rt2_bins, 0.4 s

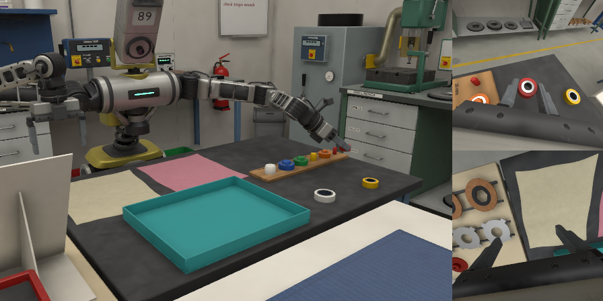R 309 -348 166, 0 0 -100, 0 100 0, 110. L 604 474 85, 44 67 -60, 84 -54 1, 37. Base. Camera 1395 -621 473, -76 58 -30, 61 80 0

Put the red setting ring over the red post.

0 128 128 128 128 128 128 0 73 171 119 129 128 184 255 128 128 128
